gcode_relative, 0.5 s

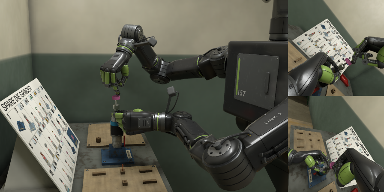R 434 -270 236, -1 -1 -100, 82 57 -2, 0, tips 21 44 80, 18 44 122, 6 43 74, -10 40 66, -22 39 60. L 432 -263 165, 38 -92 -3, -92 -38 0, 2, tips 16 -38 123, 15 -64 125, 7 -45 63, -10 -43 56, -22 -42 51. Base. Camera 651 616 415, -33 -92 -20, -94 33 2

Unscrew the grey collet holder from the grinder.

T1 G91 G1 X0.3 Y0.9 Z25.9 A0.0 B0.1 C0.0 S0.0
T1 M100 (index) 1.1 -8.0 -1.3
T2 G91 G1 X-13.1 Y63.6 Z1.6 A0.0 B0.0 C-2.4 S26.8
T2 M100 (thumb) -1.3 18.3 1.5
T2 M100 (index) -0.9 -10.9 1.5
T2 M100 (middle) 0.0 0.8 8.6
T2 M100 (ring) 0.2 2.7 6.1
T2 M100 (little) 0.0 2.2 6.4
